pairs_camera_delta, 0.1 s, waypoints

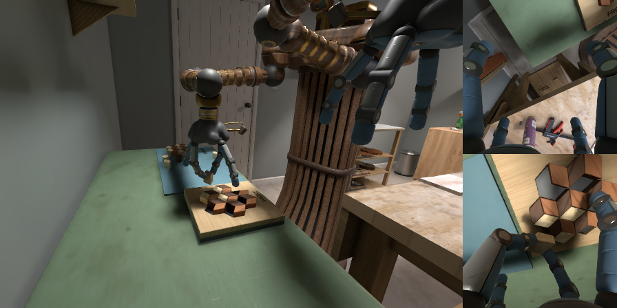R -77 60 709, -4 95 31, -64 22 -74, 23, tips 0 -21 178, 116 0 177, 0 22 178, -117 0 176. L 245 -43 315, -4 95 30, -59 -26 76, 195, tips 0 110 179, 110 0 179, 0 -110 179, -110 0 179. Base. Camera 377, 4 -95 -30

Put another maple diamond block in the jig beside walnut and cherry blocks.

R: position x=+16 y=+38 z=-87 rotation rx=-0.8 ry=+0.7 rz=+0.9 grip=-14 thumb thumb_x=+0 thumb_y=+11 thumb_z=-5 index index_x=+0 index_y=+0 index_z=-1 middle middle_x=+0 middle_y=-16 middle_z=-8 ring ring_x=+1 ring_y=+0 ring_z=+0 | L: position x=+0 y=-1 z=+0 | base forward=+0 left=+0 turn_left=+0.0
